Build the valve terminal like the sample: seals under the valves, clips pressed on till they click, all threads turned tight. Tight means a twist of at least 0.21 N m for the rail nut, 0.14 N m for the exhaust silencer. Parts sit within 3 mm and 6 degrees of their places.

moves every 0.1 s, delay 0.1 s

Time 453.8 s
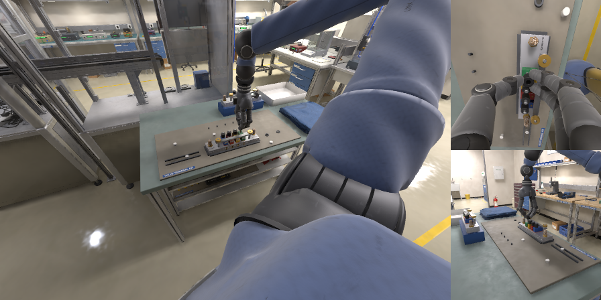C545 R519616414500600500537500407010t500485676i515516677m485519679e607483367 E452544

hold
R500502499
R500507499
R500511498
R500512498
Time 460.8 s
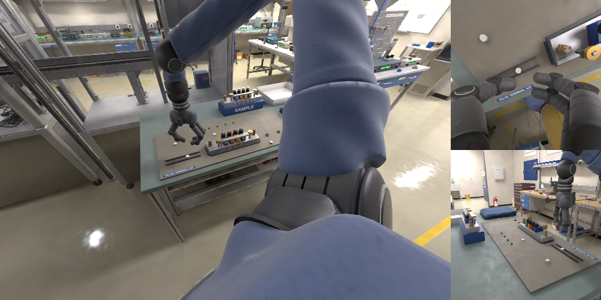C545 R456619381500600500600500490026t500473659i515522660m485521660e548475386 E452544

R491525494500496501500t500501500i500499500m500499500e484517512
R497519497500498500500t500503499i500497499m500498499
R500512498t500501501i500502501m500502501
R501505498500500501500
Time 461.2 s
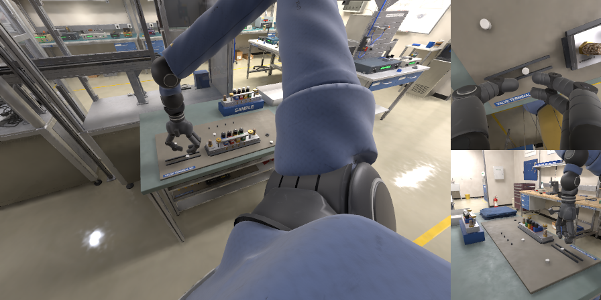C545 R451630378501600500600499498020t500476658i515519659m485519659e540482391 E452544

Ri500502501
R500498499
hold
hold
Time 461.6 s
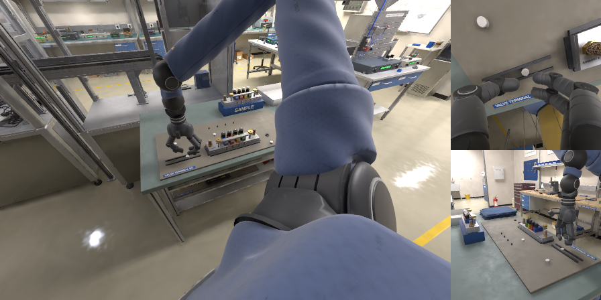C545 R451631378500600500600500498021t500477658i515521660m485520660e540483392 E452544

hold
hold
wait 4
R500504499
R500510499500499500500
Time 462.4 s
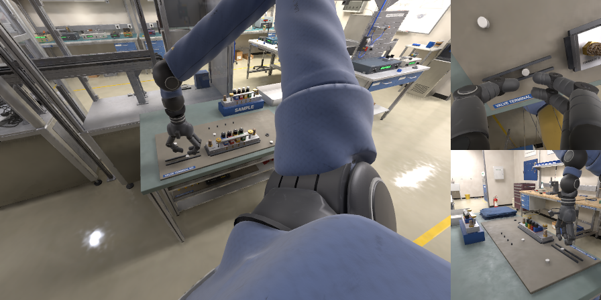C545 R451631378500600500600500498021t500477658i515521660m485520660e540483392 E452544

R500516499
R500518498500499500500
R500516498
R500512498501499500500
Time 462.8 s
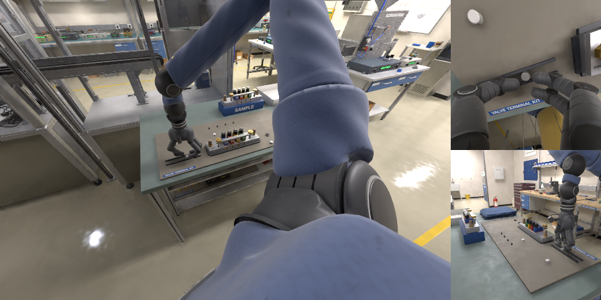C545 R451639378500600500600500499021t500477658i515521660m485521660e537486393 E452544

R500508499
R500505498
R500502498
hold
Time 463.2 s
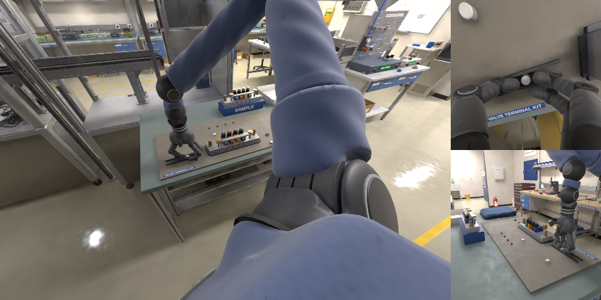C545 R451642378500600500600500500020t500478658i515521660m485521660e534488395 E452544

R500500499
hold
hold
Rt500499501
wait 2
Rt500505501i500495500m500495500
hold
Ri500495500m500495500
Rt500504500i500495500m500495500
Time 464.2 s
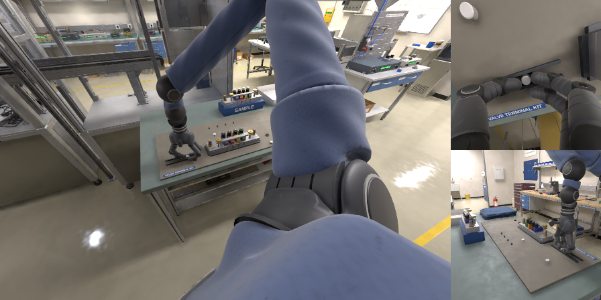C545 R451642378500600501600500500013t500481659i515517660m485517660e534488395 E452544

R501500499t500499500i500499500m500495500
Ri500501500m500495500
Rm500495500
Rm500495500
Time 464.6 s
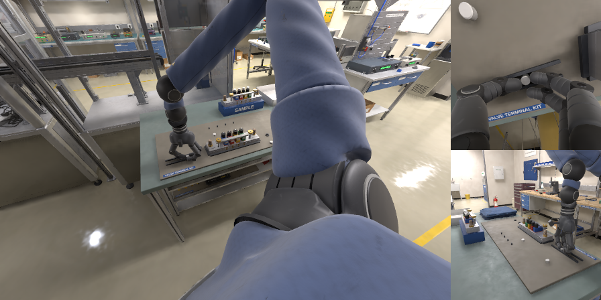C545 R451642378500600500600500500010t500481659i515516660m485512660e534488395 E452544

Rt500501500i500499500m500500499
Rt500503499i500497499m500499499
Rt500504499
Ri500497499m500498499
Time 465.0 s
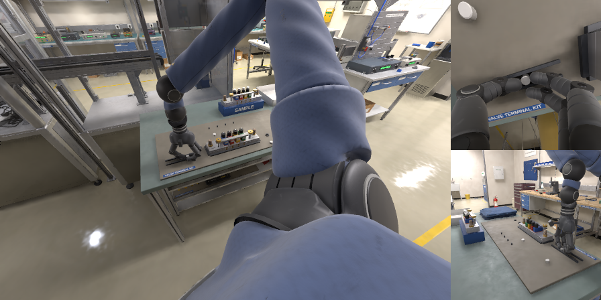C545 R451642378500600500600500500009t500482658i515516660m485511660e534488395 E452544

Rt500503499
Ri500497499m500497499
hold
R500498499
R500495499
R500492499
R500490499
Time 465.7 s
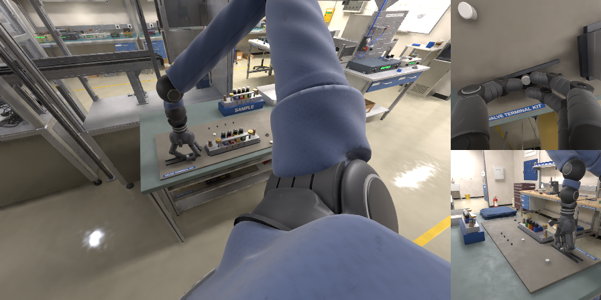C545 R451642378500600500600500500007t500483658i515516660m485510660e534488395 E452544

R499491499
hold
Rt500501500
Rm500501500
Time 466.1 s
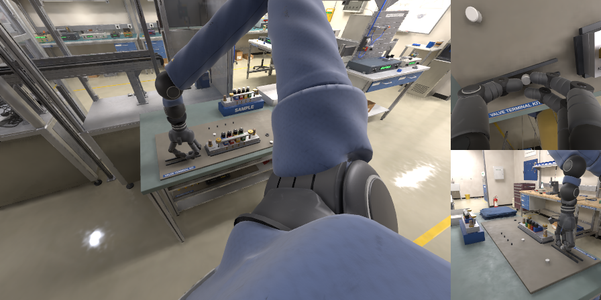C545 R451639378500600500600500500006t500483658i515516660m485508659e535486394 E452544

hold
Rt500502499
hold
hold
